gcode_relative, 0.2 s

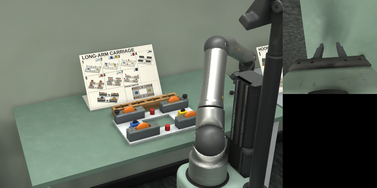R -418 -388 80, 0 0 -100, 23 -97 0, 43. Base. Camera 704 950 959, -35 -82 -45, -92 40 -3

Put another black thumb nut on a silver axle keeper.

G91 G1 X-29.6 Y21.2 Z-10.2 A0.0 B-0.1 C7.7 S42.7
